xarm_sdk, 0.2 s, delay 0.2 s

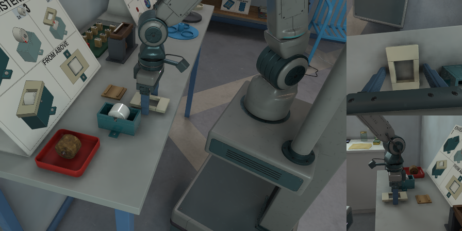R 352 254 15, 0 0 -100, -29 96 0, 80. Camera 10 794 515, 33 -68 -65, -86 -50 9
arm.set_servo_cartesian([352.1, 254.1, 15.4, -179.9, -0.3, -163.3])
arm.set_gripper_position(621)

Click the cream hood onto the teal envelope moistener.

arm.set_servo_cartesian([352.3, 254.4, 15.1, -179.9, -0.2, -163.3])
arm.set_gripper_position(400)
